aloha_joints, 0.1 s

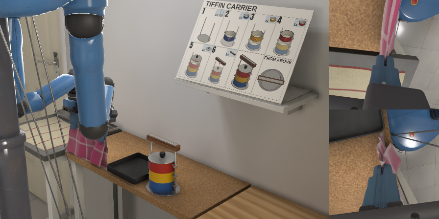R joints -43 5 100 5 -109 -43, 337 44 120, -11 1 -99, -99 5 11, 2. L joints 5 -9 114 -1 -112 -99, 347 243 120, -12 0 -99, -99 5 12, 2. Torso joints 772. Base. Camera -792 -1335 876, 69 64 -34, 68 -74 0
[0.093, -0.155, 1.995, -0.014, -1.961, -1.721, 0.02, -0.743, 0.079, 1.746, 0.082, -1.899, -0.749, 0.02, 0.772, 0.000, 0.000, 0.000]

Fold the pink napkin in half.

[0.071, -0.035, 1.777, -0.031, -1.965, -1.703, 0.05, -0.665, 0.158, 1.554, 0.132, -1.855, -0.823, 0.00, 0.772, 0.000, 0.000, 0.000]
